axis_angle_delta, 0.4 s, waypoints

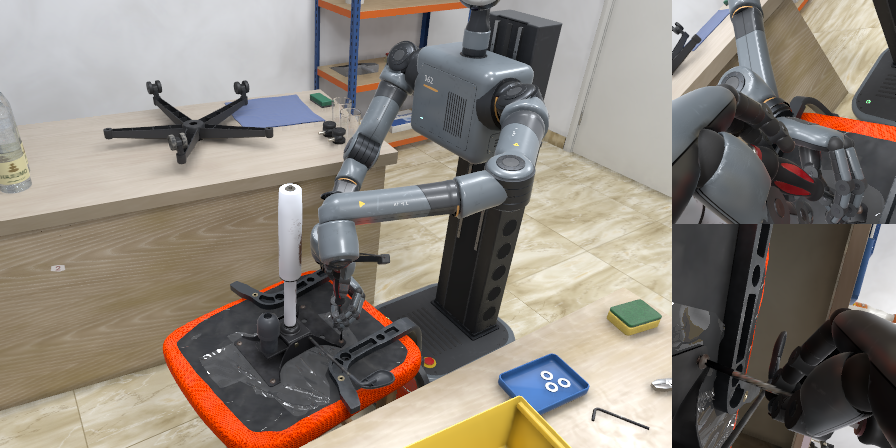R 566 218 693, 68 52 -51, -61 79 0, 0, tips 16 42 122, 24 52 125, 6 51 124, -13 46 121. L 569 230 826, -6 -6 -100, 48 87 -8, 45, tips 17 -16 123, 26 -78 125, 6 -77 124, -13 -40 66. Camera 1090 1027 1584, -45 -72 -54, -86 51 3

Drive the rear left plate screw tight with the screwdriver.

right position: -0.1 0.1 0.1; rotation: 0.25 -0.54 0.81 0.1; thumb: 0.2 1.1 -0.4; index: -0.1 -1.0 -0.4; middle: 0.0 -0.2 -0.1; ring: 0.0 -0.1 0.0
left position: -0.1 0.1 0.1; rotation: 0.06 0.06 1.00 50.6; gripper: 4.4; thumb: 0.0 0.1 0.0; index: 0.0 0.1 0.0; middle: 0.0 0.0 0.0; ring: 0.0 0.0 0.0
